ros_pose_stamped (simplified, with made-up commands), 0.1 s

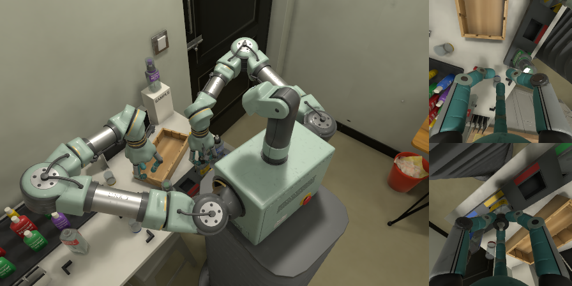R 329 12 1003, -2 1 -100, 83 55 -1, 22, tips 0 -17 146, 16 9 147, -18 11 146. L 362 220 1088, 0 -1 -100, -47 -88 1, 24, tips 0 20 147, 17 -10 146, -17 -10 146. Base. Camera -264 428 1958, 50 -40 -77, -64 -77 -2
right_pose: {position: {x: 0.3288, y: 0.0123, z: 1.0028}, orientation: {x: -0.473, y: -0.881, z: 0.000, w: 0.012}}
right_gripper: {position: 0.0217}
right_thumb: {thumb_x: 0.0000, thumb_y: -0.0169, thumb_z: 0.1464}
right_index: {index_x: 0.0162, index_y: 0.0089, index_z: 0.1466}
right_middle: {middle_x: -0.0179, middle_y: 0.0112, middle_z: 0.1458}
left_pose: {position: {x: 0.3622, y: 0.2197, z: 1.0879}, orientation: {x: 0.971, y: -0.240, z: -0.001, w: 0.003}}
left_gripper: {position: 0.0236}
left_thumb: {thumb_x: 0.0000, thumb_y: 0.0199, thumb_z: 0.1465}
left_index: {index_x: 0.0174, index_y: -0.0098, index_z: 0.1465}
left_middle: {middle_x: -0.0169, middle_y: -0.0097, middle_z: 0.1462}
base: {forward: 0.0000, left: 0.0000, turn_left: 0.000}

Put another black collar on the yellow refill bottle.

right_pose: {position: {x: 0.3287, y: 0.0140, z: 1.0017}, orientation: {x: -0.710, y: -0.704, z: -0.005, w: 0.015}}
right_gripper: {position: 0.0068}
right_thumb: {thumb_x: 0.0000, thumb_y: -0.0041, thumb_z: 0.1406}
right_index: {index_x: -0.0012, index_y: -0.0012, index_z: 0.1367}
right_middle: {middle_x: -0.0029, middle_y: 0.0022, middle_z: 0.1381}
left_gripper: {position: 0.0239}
left_thumb: {thumb_x: 0.0000, thumb_y: 0.0199, thumb_z: 0.1461}
left_index: {index_x: 0.0180, index_y: -0.0097, index_z: 0.1468}
left_middle: {middle_x: -0.0175, middle_y: -0.0095, middle_z: 0.1465}
base: {forward: -0.0001, left: 0.0001, turn_left: 0.001}
